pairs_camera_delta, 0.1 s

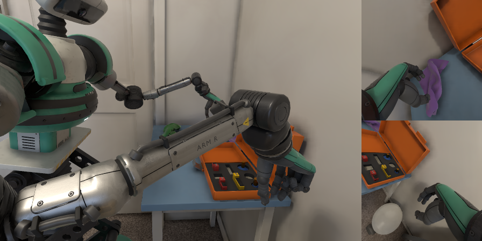R 185 151 404, -3 95 31, 86 -13 49, 24, tips 15 27 124, 24 66 125, 7 66 125, -10 41 66, -22 39 60. L 173 -20 1053, -4 91 40, -99 2 -15, 46, tips 15 -16 125, 24 -77 126, 7 -77 126, -10 -40 66, -22 -40 59. Base. Camera 1175, 3 -95 -31

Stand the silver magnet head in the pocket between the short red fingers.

R: thumb thumb_x=+0 thumb_y=+0 thumb_z=+0 middle middle_x=+0 middle_y=+0 middle_z=+0 ring ring_x=+0 ring_y=+0 ring_z=+0 little little_x=+0 little_y=+0 little_z=+0 | L: position x=+6 y=-15 z=+42 rotation rx=+1.1 ry=-0.4 rz=-0.2 grip=+1 thumb thumb_x=+0 thumb_y=+0 thumb_z=+0 index index_x=+0 index_y=+0 index_z=+0 middle middle_x=+0 middle_y=+0 middle_z=+0 ring ring_x=+0 ring_y=+0 ring_z=+0 little little_x=+0 little_y=+0 little_z=+0 | base forward=+0 left=+0 turn_left=+0.0
